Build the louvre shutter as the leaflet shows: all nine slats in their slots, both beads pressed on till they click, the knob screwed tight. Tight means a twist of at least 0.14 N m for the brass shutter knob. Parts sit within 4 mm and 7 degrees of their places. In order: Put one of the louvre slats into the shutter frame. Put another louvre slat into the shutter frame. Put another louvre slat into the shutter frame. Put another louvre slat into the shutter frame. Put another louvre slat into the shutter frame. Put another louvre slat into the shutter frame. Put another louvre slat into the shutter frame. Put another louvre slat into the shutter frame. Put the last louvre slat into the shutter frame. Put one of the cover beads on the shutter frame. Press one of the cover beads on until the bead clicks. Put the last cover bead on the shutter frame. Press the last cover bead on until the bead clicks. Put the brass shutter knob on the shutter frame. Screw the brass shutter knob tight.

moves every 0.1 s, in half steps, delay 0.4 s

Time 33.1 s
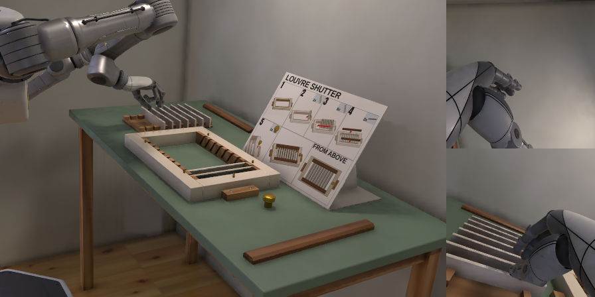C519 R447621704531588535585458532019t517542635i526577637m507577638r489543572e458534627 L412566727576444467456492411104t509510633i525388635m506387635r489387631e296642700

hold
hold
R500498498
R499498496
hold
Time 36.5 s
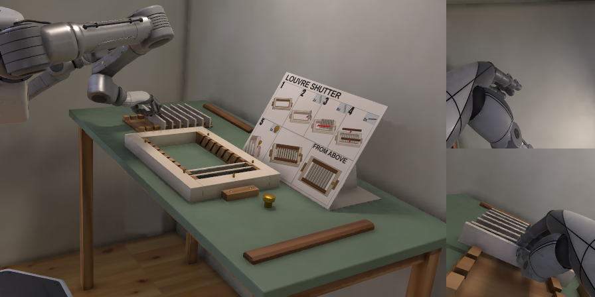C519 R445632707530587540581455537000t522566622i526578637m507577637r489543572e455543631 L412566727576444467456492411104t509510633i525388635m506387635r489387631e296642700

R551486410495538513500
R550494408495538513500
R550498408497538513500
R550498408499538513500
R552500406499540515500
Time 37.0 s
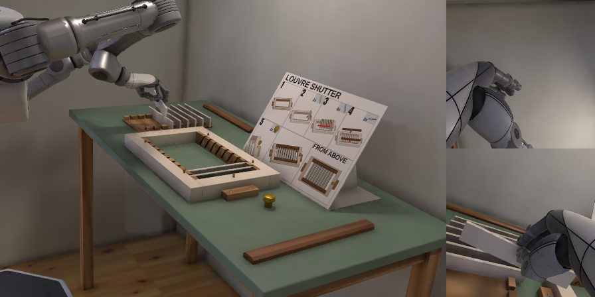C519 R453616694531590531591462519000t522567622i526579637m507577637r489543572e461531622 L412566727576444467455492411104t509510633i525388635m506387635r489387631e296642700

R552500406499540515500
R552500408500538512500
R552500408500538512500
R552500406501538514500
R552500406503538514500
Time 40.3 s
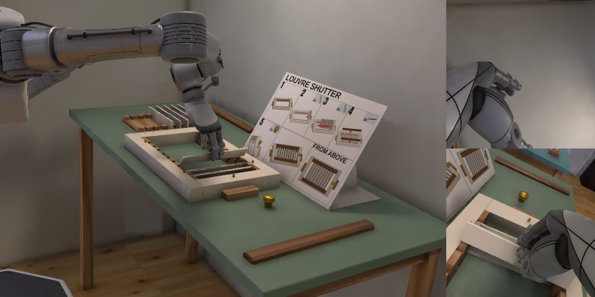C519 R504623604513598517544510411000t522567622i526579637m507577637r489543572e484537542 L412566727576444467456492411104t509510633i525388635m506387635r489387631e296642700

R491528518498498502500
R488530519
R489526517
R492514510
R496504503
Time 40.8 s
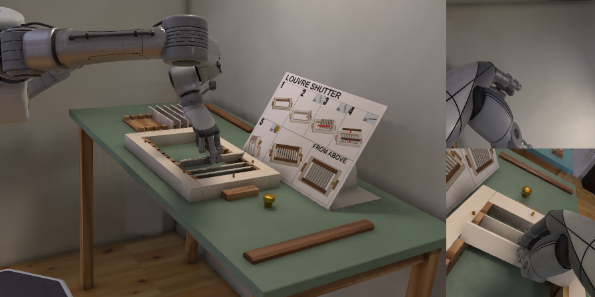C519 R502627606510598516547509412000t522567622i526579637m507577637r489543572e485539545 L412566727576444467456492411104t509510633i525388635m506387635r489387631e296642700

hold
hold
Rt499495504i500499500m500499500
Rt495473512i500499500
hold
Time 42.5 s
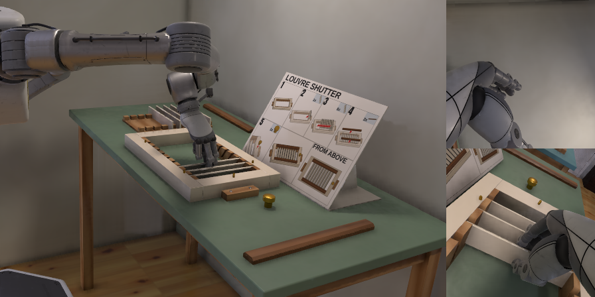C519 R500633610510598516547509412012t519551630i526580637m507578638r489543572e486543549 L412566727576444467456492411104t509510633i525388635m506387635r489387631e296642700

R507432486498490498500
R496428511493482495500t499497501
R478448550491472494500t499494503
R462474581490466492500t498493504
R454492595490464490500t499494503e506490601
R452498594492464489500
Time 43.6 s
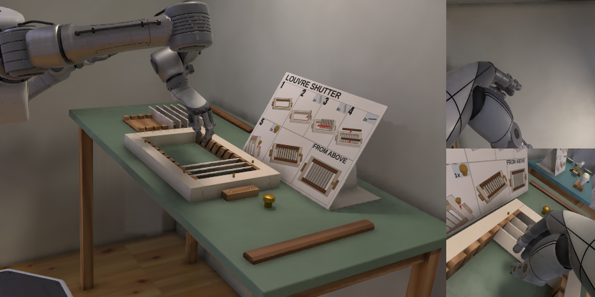C519 R493617626514598511573497432018t517544634i526579637m507577637r489543572e485533563 L412566727576444467456492411104t509510633i525388635m506387635r489387631e296642700

R453500589497462486500
R453500589500464488500
R453500589500464488500
R453500589501462487500
R453500589501462485500
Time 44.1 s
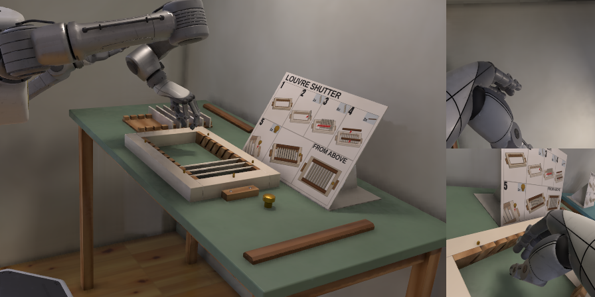C519 R481617651521597511591485461019t517542634i526579637m507577637r489543572e481533588 L412566727576444467456492411104t509510633i525388635m506387635r489387631e296642700

R453498587503462485500
R453498587503462487500
R455500587506462489500
R455502589506462489500
R457508589507464486500
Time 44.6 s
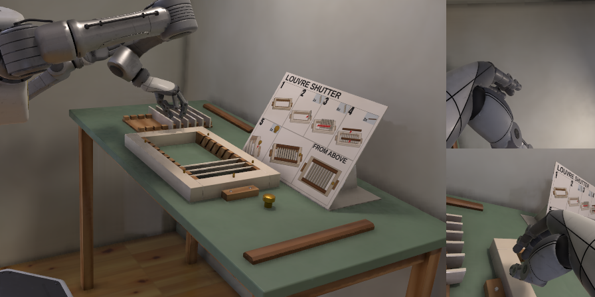C519 R469618675528594518596473493019t517542634i526579637m507577637r489543572e472533608 L412566727576444467456492411104t509510633i525388635m506387635r489387631e296642700

R458516582508464488500
R466528564506468491500
R478536543507474493500
R490526520
R497508505
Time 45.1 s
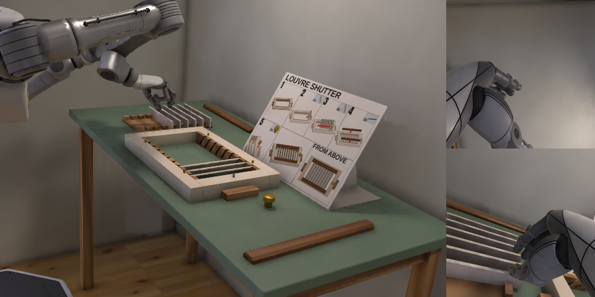C519 R457619700531590530589461523019t517542634i526579637m507577637r489543572e462534623 L412566727576444467456492411104t509510633i525388635m506387635r489387631e296642700

hold
hold
hold
hold
R501498496
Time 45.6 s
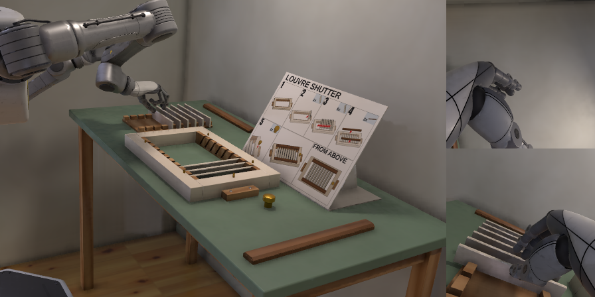C519 R451625711530587539581456537019t517542634i526579637m507577637r489543572e458539629 L412566727576444467456492411104t509510633i525388635m506387635r489387631e296642700

R503498495
hold
hold
hold
R500516498502498500500
R502532498
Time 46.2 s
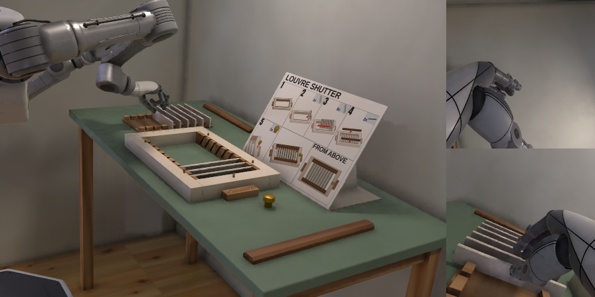C519 R451625711530587539582456537019t517542634i526579637m507577637r489543572e458539628 L412566727576444467456492411104t509510633i525388635m506387635r489387631e296642700

R502540498
R500534498
R497522496
hold
hold
hold
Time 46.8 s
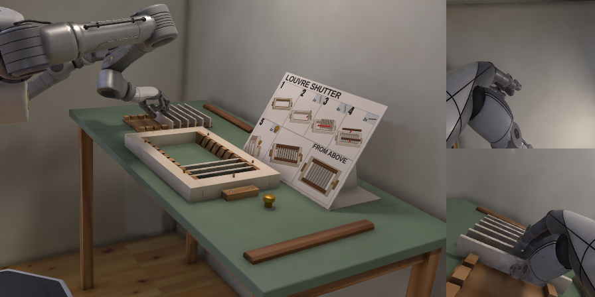C519 R452631711529587540581455538019t517542634i526579637m507577637r489543572e458543629 L412566727576444467456492411104t509510633i525388635m506387635r489387631e296642700

hold
Rt503514494i499495499m499494498
Rt505526488i499492499
Rt505525487m500494498
Rt504520487i500496499m500493497
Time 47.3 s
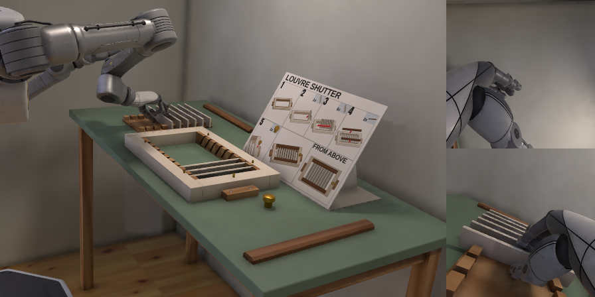C519 R451634711529587540581455538019t517542634i526579637m507577637r489543572e458546630 L412566727576444467456492411104t509510633i525388635m506387635r489387631e296642700

Rt505523482i499494498m500489496
Rt505522482i499492498
Rt505522481
hold
hold
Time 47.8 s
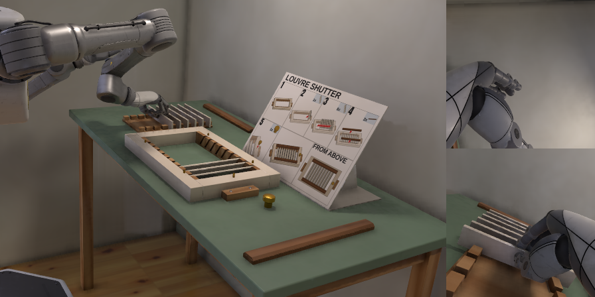C519 R452634711529587540581455538000t521561626i525576637m507575637r489543572e458546630 L412566727576444467456492411104t509510633i525388635m506387635r489387631e296642700

R502468498t504518484
R503440493500504500500
R509424476499514504500
R519426455496526509500
R529444435494534511500
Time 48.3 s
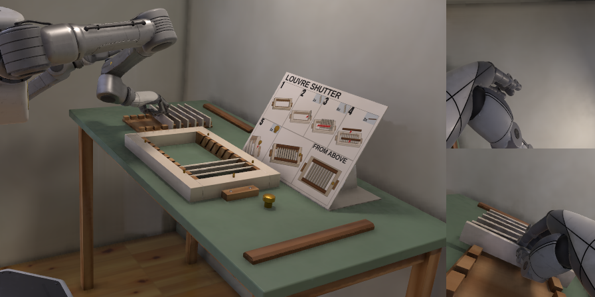C519 R451634711529587540581455538000t522566622i525579637m507577637r489543572e458546630 L412566727576444467456492411104t509510633i525388635m506387635r489387631e296642700

R537466423494536511500
R542484416497536513500
R543492411497538513500
R543498410497538513500
R541500412497538513500
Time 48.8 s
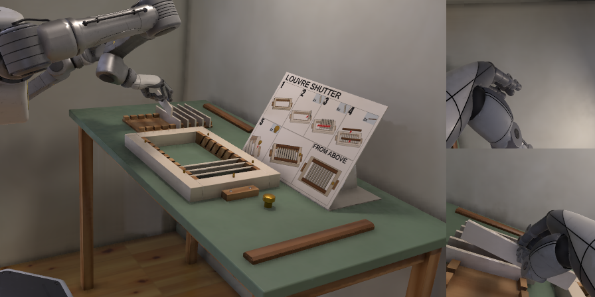C519 R455617703531589533588460525000t522567621i525579637m507577637r489543572e461534623 L412566727576444467455492411104t509510633i525388635m506387635r489387631e296642700

R541500412499538515500
R543500411499538515500
R545500409501538514500
R545500409500538512500
R543500410502538512500
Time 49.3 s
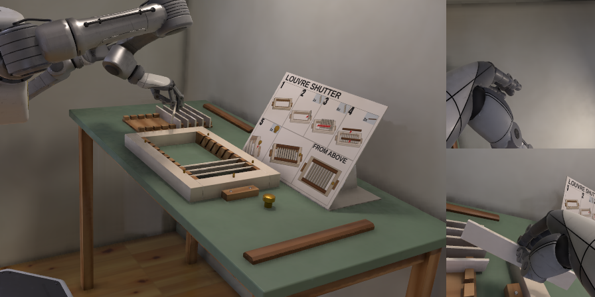C519 R467616680529593521596471495000t522567621i525579637m507577637r489543572e470532611 L412566727576444467455492411104t509510633i525388635m506387635r489387631e296642700

R543500410503538514500
R542500408503538514500
R544502407505538513500
R543500410506538511500
R543500410506538511500
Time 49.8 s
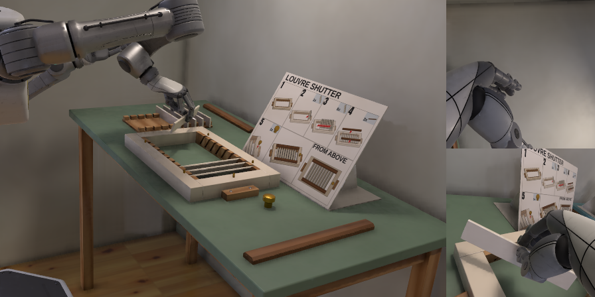C519 R478616657523596514591483463000t522567621i525579637m507577637r489543572e479532594 L412566727576444467455492411104t509510633i525388635m506387635r489387631e296642700

R543500410506538511500
R543500410508538511500
R541504410508536509500
R538510415508534509500
R527524435507530507500
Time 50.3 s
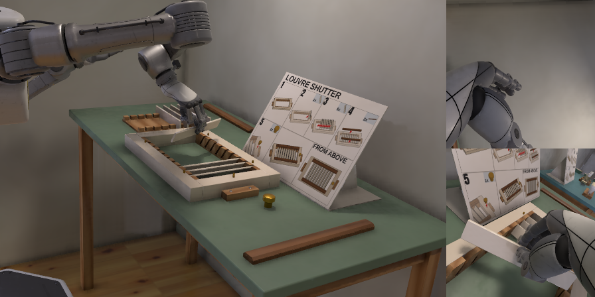C519 R489616634517598513575496434000t522567621i525579637m507577637r489543572e484534571 L412566727576444467455492411104t509510633i525388635m506387635r489387631e296642700

R516532458507524505500
R506522480502514502500
hold
R498498500500500500500
hold
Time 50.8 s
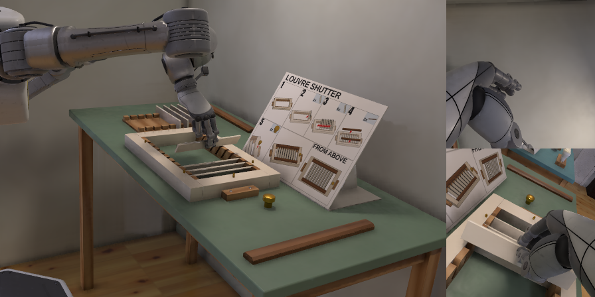C519 R499619613513598516550507414000t522567621i525579637m507577637r489543572e485536549 L412566726576445467455492411104t509510633i525388635m506387635r489387631e296642700

R498500500
R495508503500498498500
R491514506501494496500
R489514506
R488510502
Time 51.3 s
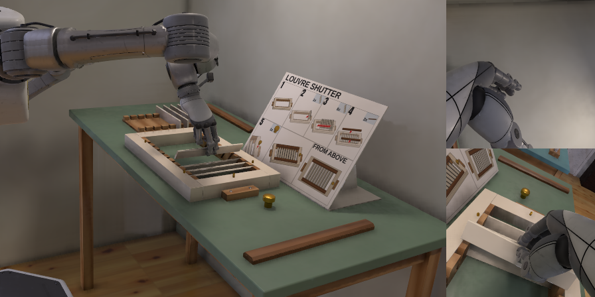C519 R500622610513598517545509411000t522567621i525579637m507577637r489543572e485538547 L412566727576444467456492411104t509510633i525388635m506387635r489387631e296642700

R491508504498498502500
R493512507497496505500
R495520513497496505500
R491528518499496504500
R490530518
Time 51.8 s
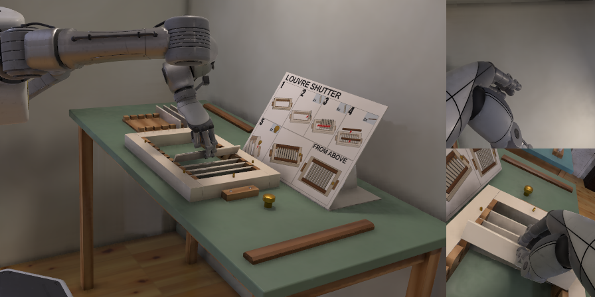C519 R498625612514597517547509412000t522567621i525579637m507577637r489543572e485540549 L412566727576444467456492411104t509510633i525388635m506387635r489387631e296642700

R489526515
R491516508
hold
hold
hold
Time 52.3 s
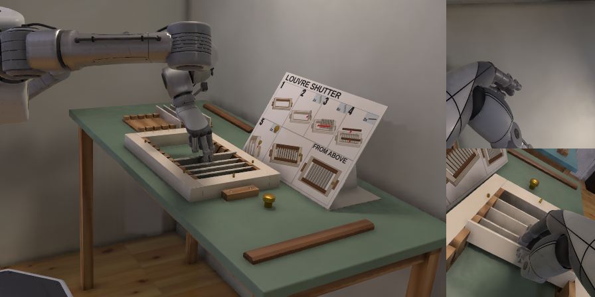C519 R496631616510598516550509414000t522567621i525579637m507577637r489543572e486544554 L412566727576444467456492411104t509510633i525388635m506387635r489387631e296642700

Rt496480511i500499500m500499500
Rt494473512i500499500
Ri501500500
Rt497484505i500501500m500501500
Rt501503499m500501500
Rt502510497i499500500m500500499
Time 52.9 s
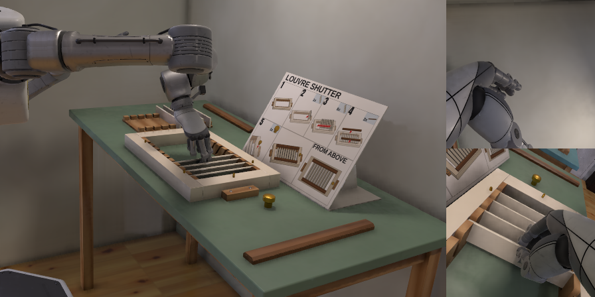C519 R496633617510598516550509414000t522566622i525579637m507577637r489543572e487545556 L412566727576444467456492411104t509510633i525388635m506387635r489387631e296642700

Rt502512496i500499500m500499500
Rt502508497
hold
hold
hold
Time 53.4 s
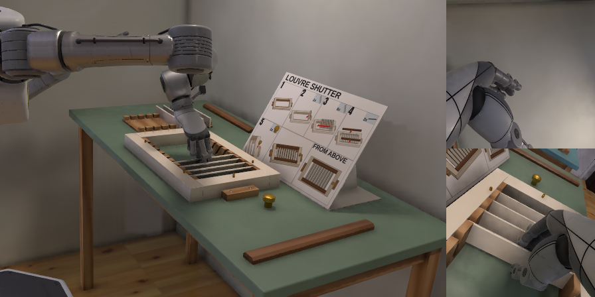C519 R496633617510598516550509414017t518546632i525580637m507578637r489543572e487545556 L412566727576444467456492411104t509510633i525388635m506387635r489387631e296642700

hold
R498498500
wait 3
R505474487
R513450475
R511430483497492496500
R502430508493482495500t500499501
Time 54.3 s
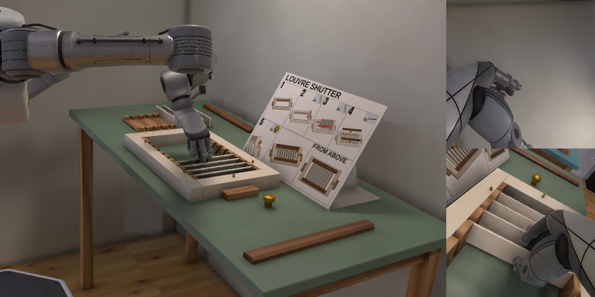C519 R496633617510598516550509414009t520553629i526580637m507578637r489543572e487545556 L412566727576444467456492411104t509510633i525388635m506387635r489387631e296642700

R485448548491472494500t499494504
R471474577490466492500t498492505
R466490591492464489500t498492504
R461496590492464489500t499495502
R461498590494464489500t499497501
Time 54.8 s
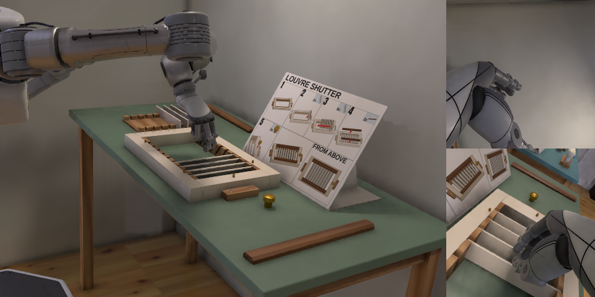C519 R497619616511598514557506418009t519553629i526579637m507577637r489543572e485538551 L412566726576444467456492411104t509510633i525388635m506387635r489387631e296642700

R461500588493464487500
R461500588495464487500e482492590
R461500588495464487500t500499500
R461498588498464488500
R463498587498464488500
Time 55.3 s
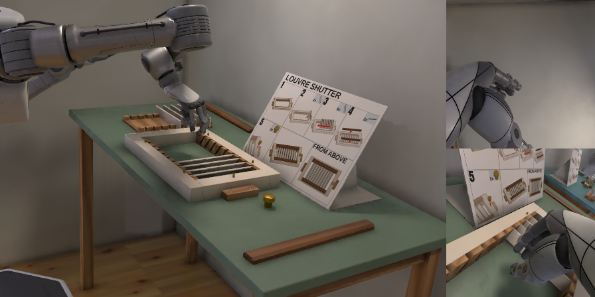C519 R488617640516598511580494441019t517543634i526579637m507577637r489543572e485536573 L412566727576444467456492411104t509510633i525388635m506387635r489387631e296642700

R463498587499462486500
R463500587499462486500
R462500585501464487500
R462500585501464487500
R462500585503464487500
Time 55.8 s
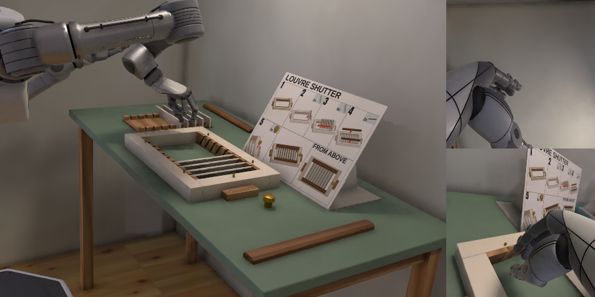C519 R478617664523596513594481471020t517542634i526579637m507577637r489543572e478534596 L412566727576444467456492411104t509510633i525388635m506387635r489387631e296642700

R462498585503462487500
R462500585505462487500
R464502585505464487500
R464508583508464488500
R468514580508464488500
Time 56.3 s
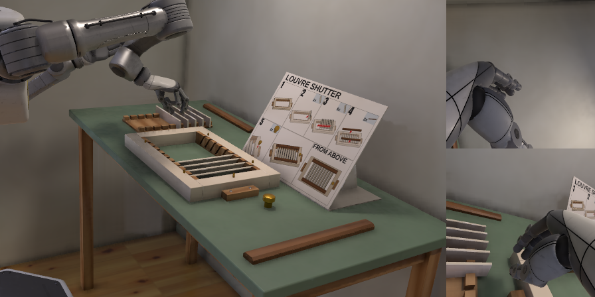C519 R469618688529593521595470503020t517542634i526579637m507577637r489543572e470534613 L412566727576444467456492411104t509510633i525388635m506387635r489387631e296642700

R474528563506468491500
R482536542507474493500
R490526520
R497508505504494499500
hold
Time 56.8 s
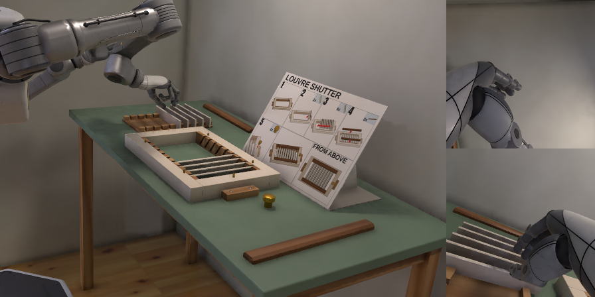C519 R459620711531589534585458531020t517542634i526579637m507577637r489543572e461536624 L412566727576444467456492411104t509510633i525388635m506387635r489387631e296642700

hold
hold
hold
R501498496
hold
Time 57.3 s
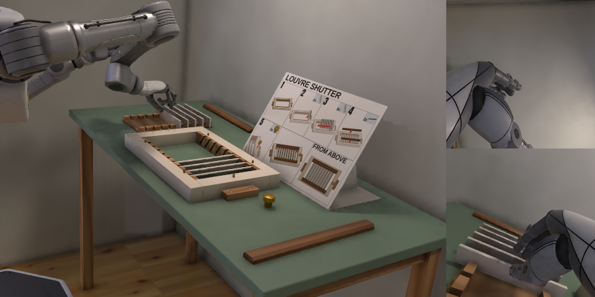C519 R457625715529587539581456538020t517542634i526579637m507577637r489543572e460540627 L412566727576444467456492411104t509510633i525388635m506387635r489387631e296642700

R501498496
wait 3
R500516498
R502534498
R501542496
R499536496
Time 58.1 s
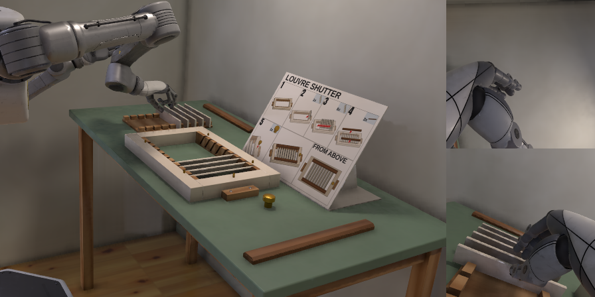C519 R458625715529587539581456538020t517542634i526579637m507577637r489543572e460540627 L412566727576444467456492411104t509510633i525388635m506387635r489387631e296642700

R498520498
R500506498
hold
R499498496
hold
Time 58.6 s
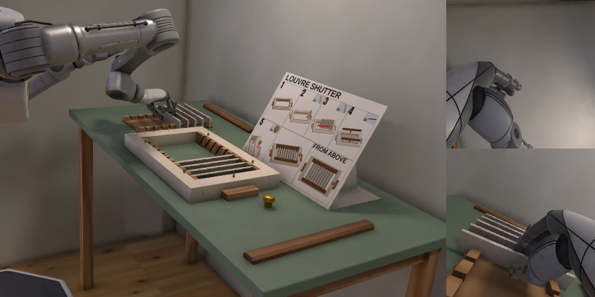C519 R458633715529587539581456538020t517542634i526579637m507577637r489543572e459546628 L412566727576444467456492411104t509510633i525388635m506387635r489387631e296642700

hold
hold
R498496498
hold
hold
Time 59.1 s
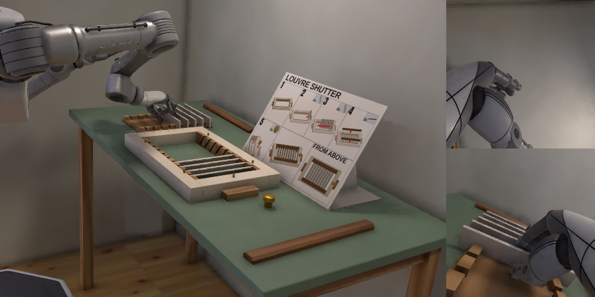C519 R458634715529587539581456538020t517542634i526579637m507577637r489543572e459547628 L412566727576444467456492411104t509510633i525388635m506387635r489387631e296642700

hold
Rt505523490i499492499m499494498
Rt506527487
Rt505524487m499493498
Rt504519486i500494499m500490497
Rt505523482i500491498m500489496
Rt505522482i499490498
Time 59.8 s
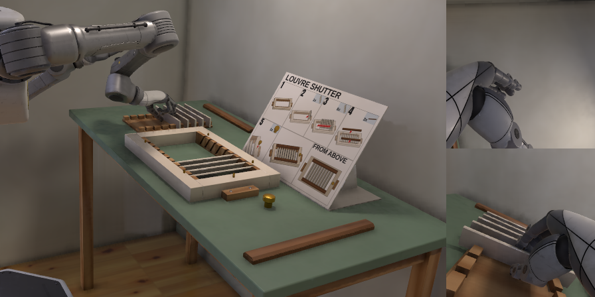C519 R458634715529587539581456538014t518546633i525578637m507576637r489543572e459547628 L412566727576444467456492411104t509510633i525388635m506387635r489387631e296642700

Rt505522481
Rt505520483i499488498m500487496
Rt505518484i499487497
hold
hold
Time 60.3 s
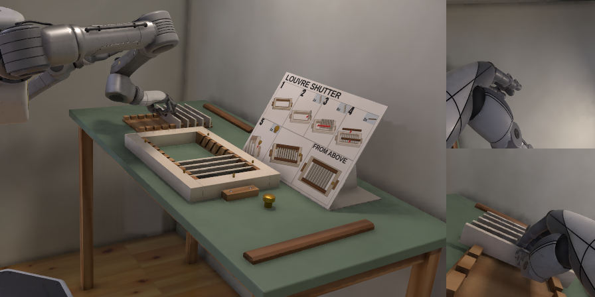C519 R458634715529587539581456538000t522564624i526577637m507577637r489543572e459547628 L412566727576444467456492411104t509510633i525388635m506387635r489387631e296642700

R500470498502502500500
R501440494500504500500
R507424476499514504500
R514428458496524509500
R524446440496532511500
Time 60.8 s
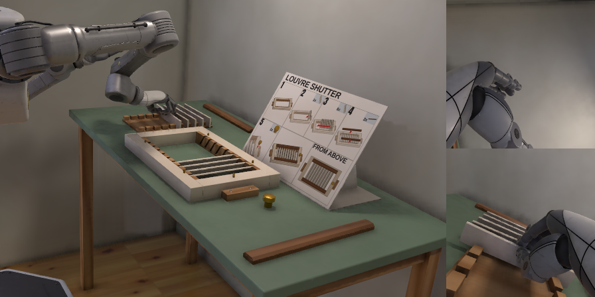C519 R458634715529587539581456538000t522566622i526578637m507577637r489543572e459547628 L412566727576444467456492411104t509510633i525388635m506387635r489387631e296642700

R530464426494536511500
R532480418495536513500
R532490416497536513500
R534498415497538513500
R534500415497538513500e530508459
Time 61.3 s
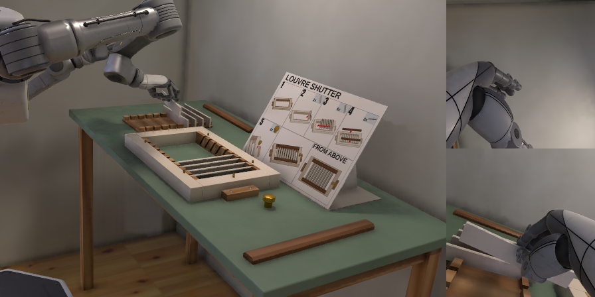C519 R461618707531589533588460525000t522566622i526578637m507577637r489543572e462535623 L412566727576444467455492411104t509510633i525388635m506387635r489387631e296642700

R534498415499538513500e533510452
R533500414499538515500
R533500414501538514500
R533500414501538514500
R533500412503538514500
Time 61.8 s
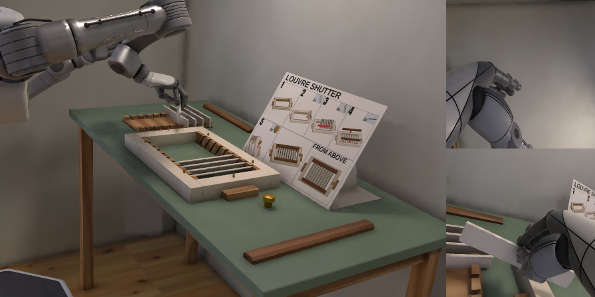C519 R469616685529593521596471496000t522566622i526578637m507577637r489543572e469533612 L412566727576444467455492411104t509510633i525388635m506387635r489387631e296642700

R535500411502538512500
R535500413502538512500
R533500414505538513500e517486435
R533500412507538513500e513480434
R533498412506536511500
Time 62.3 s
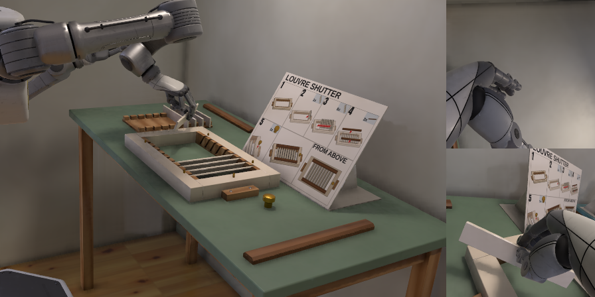C519 R478616663523596514592484464000t522566622i526578637m507577637r489543572e478534597 L412566727576444467455492411104t509510633i525388635m506387635r489387631e296642700

R533500412506536511500
R535502411506538511500
R533506412508538511500
R530510416510536508500
R521522434507530507500
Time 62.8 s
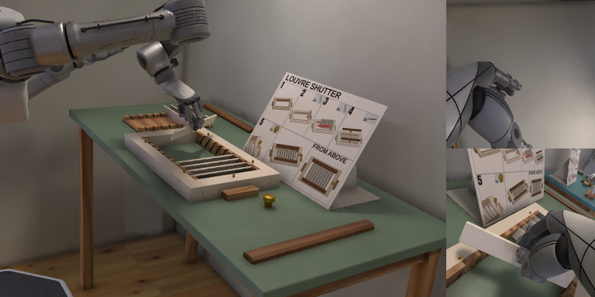C519 R487616641517598513576496435000t522566622i526578637m507577637r489543572e483532579 L412566727576444467455492411104t509510633i525388635m506387635r489387631e296642700

R510532459505524505500
R502524481503514504500
R501508494
hold
hold
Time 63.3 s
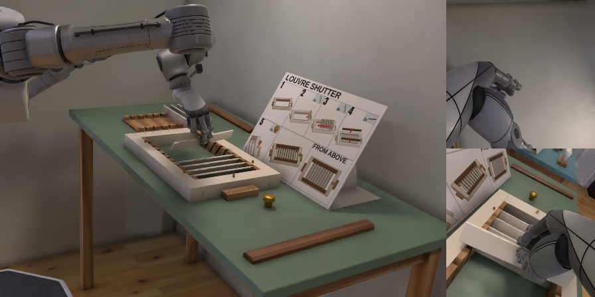C519 R495619620513598516551507414000t522566622i526578637m507577637r489543572e485535557 L412566726576445467455492411104t509510633i525388635m506387635r489387631e296641700

hold
hold
hold
R498498500
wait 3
R496506503500504500500
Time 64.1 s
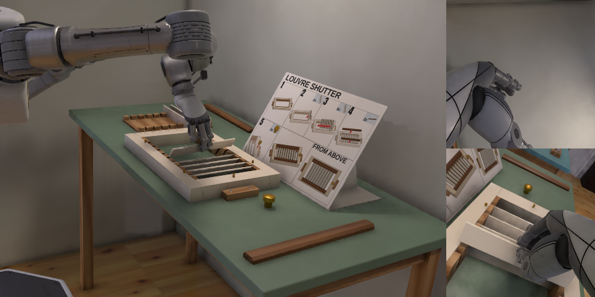C519 R496622618512598516546509412000t522566622i526578637m507577637r489543572e486537556 L412566727576444467456492411104t509510633i525388635m506387635r489387631e296642700

R493514507498508498500
R491514506
R491510504
R493510504498498502500
R493514507497496507500
R495520513497496507500
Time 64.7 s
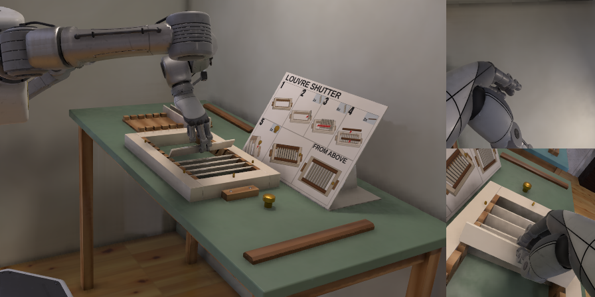C519 R495623619513598515543508410000t522566622i526578637m507577637r489543572e486538558 L412566727576444467456492411104t509510633i525388635m506387635r489387631e296642700

R491526518498496502500
R490528518
R489526515
R491516508
hold
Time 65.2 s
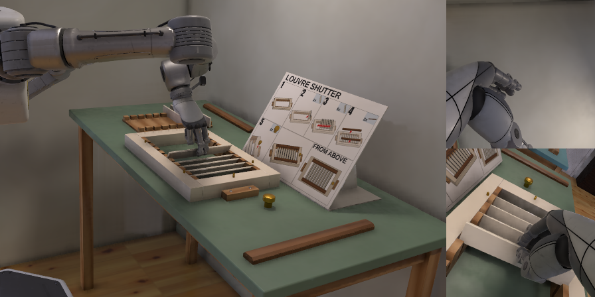C519 R493627621510599513544508411000t522566621i526578637m507577637r489543572e486541562 L412566727576444467456492411104t509510633i525388635m506387635r489387631e296642700

hold
hold
Rt496479511i500499500m500499500
Rt494473512i500499500
Rt494473512i500499500
